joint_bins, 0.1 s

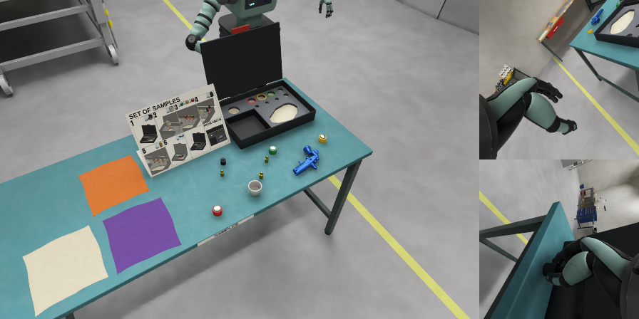R joints 21 53 -40 111 55 -48 -17, 452 -202 27, 46 -15 -88, 33 94 0, 19, tips 13 22 104, 18 53 105, 3 55 105. L joints 44 96 -23 144 102 -92 94, 359 272 304, 0 0 -100, -100 0 0, 50, tips 13 -8 105, 18 -71 105, 4 -71 105. Torso joints 321. Base. Camera 1768 -1099 1180, -58 33 -75, 50 87 0

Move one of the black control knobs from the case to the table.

126 132 130 137 129 124 134 14 128 128 128 128 128 128 128 128 128 128 128 128 128 128 128 128 158 128 128 128 128 128 128 128 128 128 128 128 128 128
